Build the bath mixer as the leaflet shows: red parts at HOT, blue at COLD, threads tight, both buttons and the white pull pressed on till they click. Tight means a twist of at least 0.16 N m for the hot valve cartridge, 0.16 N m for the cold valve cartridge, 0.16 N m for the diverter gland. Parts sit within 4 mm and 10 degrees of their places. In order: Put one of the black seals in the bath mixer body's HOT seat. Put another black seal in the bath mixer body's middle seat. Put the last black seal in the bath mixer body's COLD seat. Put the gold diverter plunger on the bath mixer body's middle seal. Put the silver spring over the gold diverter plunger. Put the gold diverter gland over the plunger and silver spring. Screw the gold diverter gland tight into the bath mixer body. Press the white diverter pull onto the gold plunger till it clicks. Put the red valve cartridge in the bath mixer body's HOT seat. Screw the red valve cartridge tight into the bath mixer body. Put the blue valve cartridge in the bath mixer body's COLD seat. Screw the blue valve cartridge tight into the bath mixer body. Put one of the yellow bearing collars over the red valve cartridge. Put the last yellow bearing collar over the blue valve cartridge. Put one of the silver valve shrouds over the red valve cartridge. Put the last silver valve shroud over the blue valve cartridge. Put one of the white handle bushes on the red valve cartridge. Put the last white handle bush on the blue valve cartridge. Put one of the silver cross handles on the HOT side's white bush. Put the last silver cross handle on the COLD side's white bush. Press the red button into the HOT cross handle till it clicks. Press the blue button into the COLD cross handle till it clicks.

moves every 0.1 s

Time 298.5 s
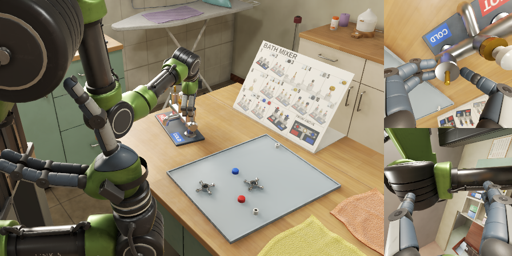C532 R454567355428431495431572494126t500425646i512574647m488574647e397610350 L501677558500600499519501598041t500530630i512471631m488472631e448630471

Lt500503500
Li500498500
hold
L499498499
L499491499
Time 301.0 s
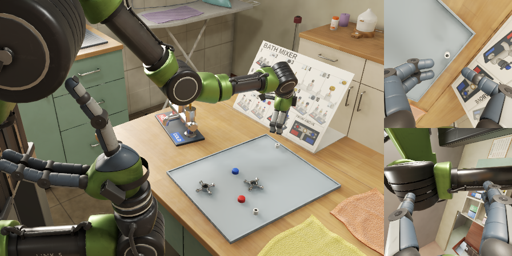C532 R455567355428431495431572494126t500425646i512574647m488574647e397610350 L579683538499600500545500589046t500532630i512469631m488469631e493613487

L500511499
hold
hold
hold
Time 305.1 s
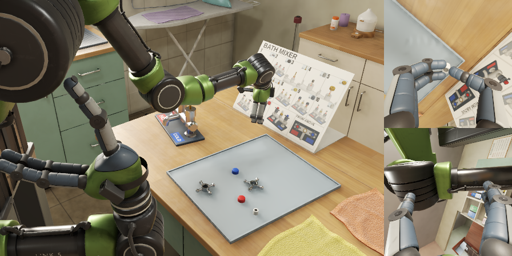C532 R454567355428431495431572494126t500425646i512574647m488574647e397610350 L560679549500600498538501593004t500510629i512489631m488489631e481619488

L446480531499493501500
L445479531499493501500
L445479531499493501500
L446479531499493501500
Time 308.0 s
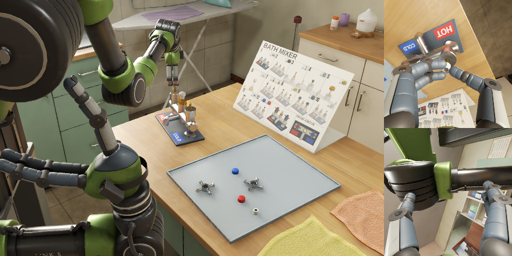C532 R454567355428431495431572494126t500425646i512574647m488574647e397610350 L485666593505600493506507600004t500511630i512489631m488490630e454623499

L500518498
L500516499t500498498m500503499
L499509499
hold
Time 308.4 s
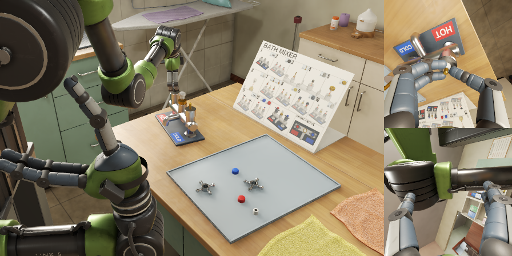C532 R454567355428431495431572494126t500425646i512574647m488574647e397610350 L486671593505600493506507600004t500511629i512489631m488490631e454624498

Lm500502499
hold
hold
Lt500499500i500501500m500501500
Lt500500501i500501500m500501500
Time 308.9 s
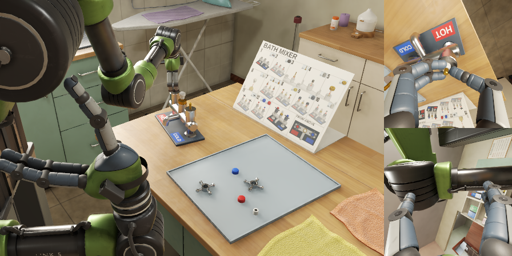C532 R454567355428431495431572494126t500425646i512574647m488574647e397610350 L486671593505600493506507600004t500511629i512489631m488490631e454624498

Lt500502500i500498500m500498500
Lt500503500i500497500m500497500
Lt500504499i500496499m500496499
L500499499t500508500i500492500m500492500
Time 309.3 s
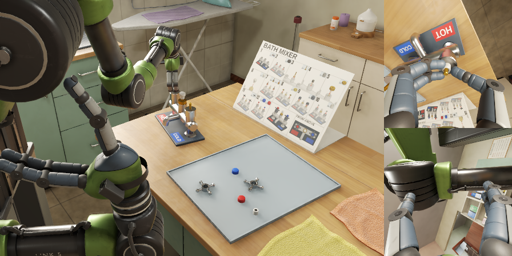C532 R454567355428431495431572494126t500425646i512574647m488574647e397610350 L485671593505600493505507600010t500514629i512487631m488487631e454624497

hold
Lt500505500
hold
hold
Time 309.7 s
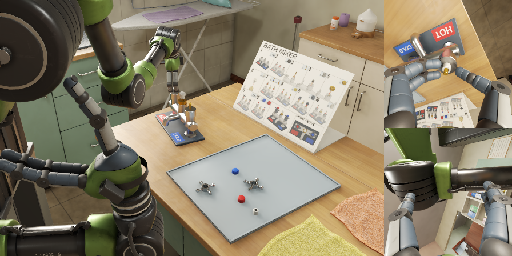C532 R454567355428431495431572494126t500425646i512574647m488574647e397610350 L485671593505600493505506600023t500521629i512480631m488480631e454624498

L500494499
L500486499
L502475494
L506465484
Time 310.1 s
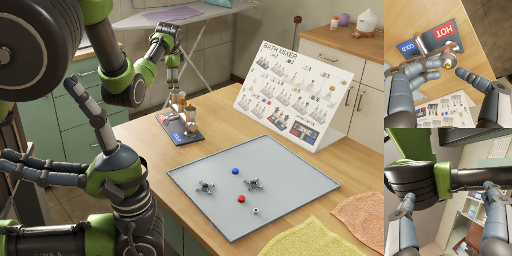C532 R454567355428431495431572494126t500425646i512574647m488574647e397610350 L486666592505600493506506600024t500521629i512480631m488480631e454624498

L512467469
L519479454
L524494444501501501500
L527503439
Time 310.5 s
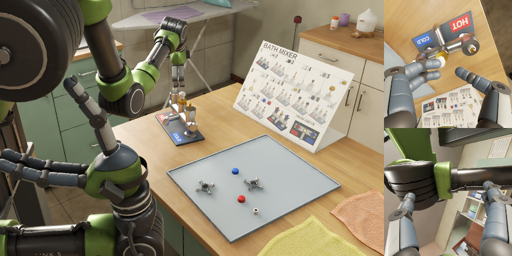C532 R454567355428431495431572494126t500425646i512574647m488574647e397610350 L493660577505600495506505600024t500521629i512480631m488480631e454627489

L527507438501501501500
L527508438
L526508439500501501500
L526508439
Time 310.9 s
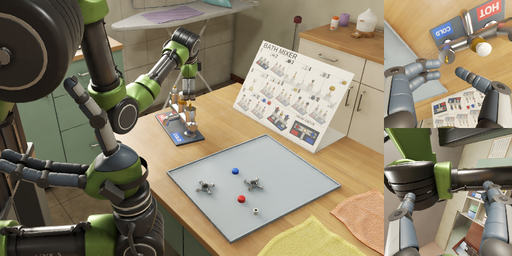C532 R454567355428431495431572494126t500425646i512574647m488574647e397610350 L502663556504600496507504600024t500521629i512480631m488480631e451630475

L526508439500501501500
L527508439500501500500
L527507438501501500500
L526507438
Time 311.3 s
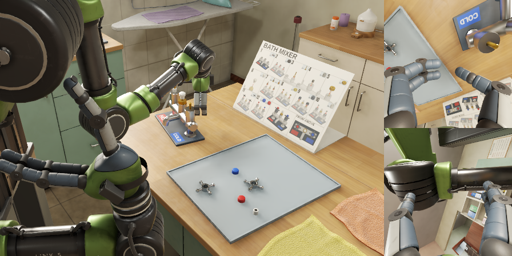C532 R454567355428431495431572494126t500425646i512574647m488574647e397610350 L512665535503600497508503600024t500521629i512480631m488480631e445631467

L526508439500501500500
L526508439500501500500
L527508439500501501500
L527508439500501501500
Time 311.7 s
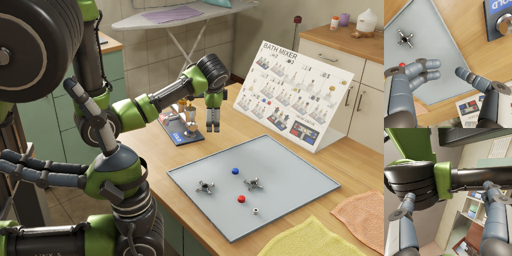C532 R454567355428431495431572494126t500425646i512574647m488574647e397610350 L521668515502600498509502600024t500521629i512480631m488480631e441631464

L527508439500501501500
L527508439
L527508439500501500500
L527508439500501500500
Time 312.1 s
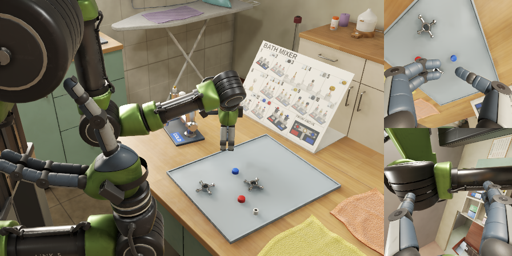C532 R454567355428431495431572494126t500425646i512574647m488574647e397610350 L530671494501600499510501600024t500521629i512480631m488480631e443631465

L527508439
L527508439500501501500
L527508439
L527508439500501501500
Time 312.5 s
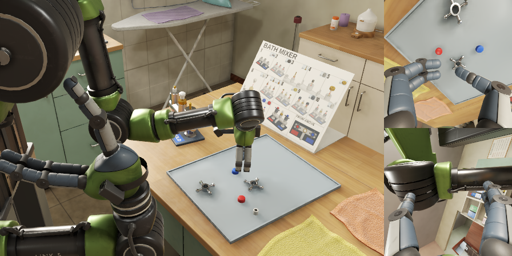C532 R454567355428431495431572494126t500425646i512574647m488574647e397610350 L540674473501600500511500599024t500521629i512480631m488480631e451630464

L525511442
R499500500 L523517447
L517523460500501500500
L510527476
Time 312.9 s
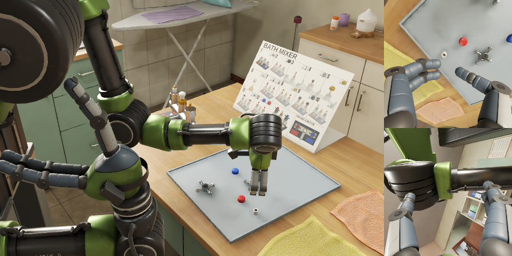C532 R455567355428431495431572494126t500425646i512574647m488574647e397610350 L547680456500600501512499599024t500521629i512480631m488480631e461629460

L504523490
L500515497499500500500
hold
hold
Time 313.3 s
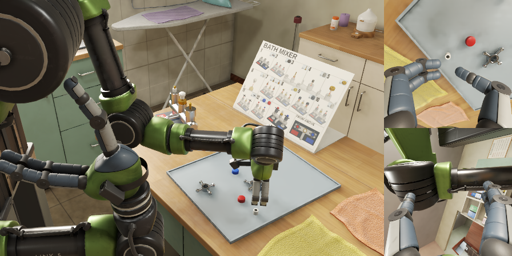C532 R454567355428431495431572494126t500425646i512574647m488574647e397610350 L548685455500600501512500599024t500521629i512480631m488480631e463628459

hold
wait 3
L499500501
L499500502
hold
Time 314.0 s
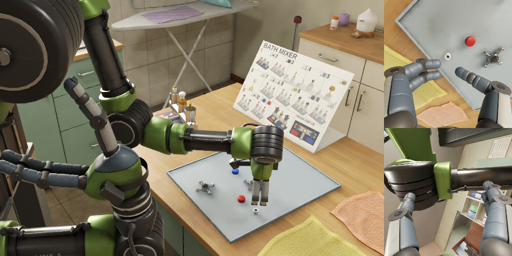C532 R455567355428431495431572494126t500425646i512574647m488574647e397610350 L548685455500600500512500599024t500521629i512480631m488480631e463628459

L499499501
hold
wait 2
L499509500
L499519500
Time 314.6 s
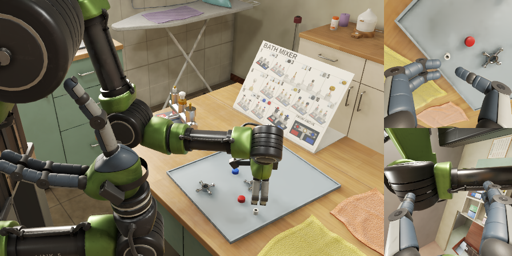C532 R455567355428431495431572494126t500425646i512574647m488574647e397610350 L548686455500600500512500599024t500521629i512480631m488480631e463628459

L499532500
L499538500
L499535500
L499526500
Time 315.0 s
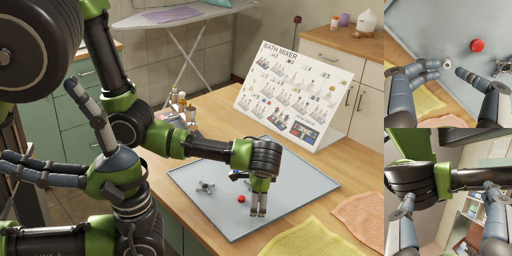C532 R455567355428431495431572494126t500425646i512574647m488574647e397610350 L548697455500600501512500599024t500521629i512480631m488480631e464628459

L499514500
hold
hold
hold
Lt500496500i500505500m500505500
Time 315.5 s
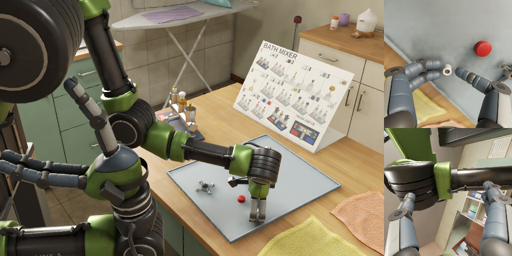C532 R454567355428431495431572494126t500425646i512574647m488574647e397610350 L548701455500600500512500599024t500521629i512480631m488480631e464628459

Lt500495500
Lt500495500i500505500m500505500
Lt500495500i500505500m500505500
Lt500495500i500505500m500505500
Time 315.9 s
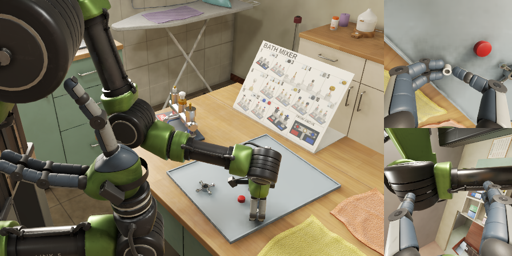C532 R455567355428431495431572494126t500425646i512574647m488574647e397610350 L548701455500600500512500599012t500515629i512486631m488486631e464628459

Lt500495500i500505500m500505500
Lt500495500i500506500m500505500
Lt500501500i500501500m500503500
Lt500498498i500502498m500502498
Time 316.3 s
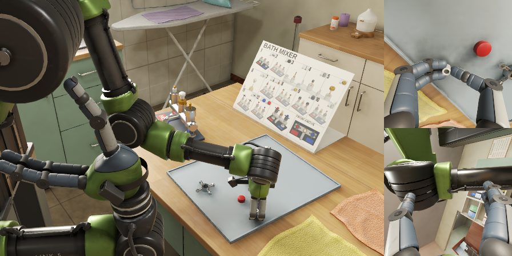C532 R454567355428431495431572494126t500425646i512574647m488574647e397610350 L548701455500600500512500599005t500512630i512490632m488490632e464628459

Lt500496497m500502497
Lm500502498
Li500502499
Li500503499m500503499
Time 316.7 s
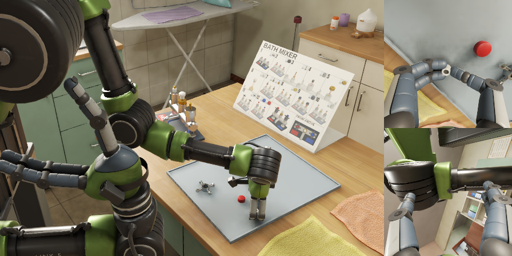C532 R455567355428431495431572494126t500425646i512574647m488574647e397610350 L548701455500600500512500599004t500511629i512490631m488490631e464628459

L499498500
L500495500
L499488500
L499479502
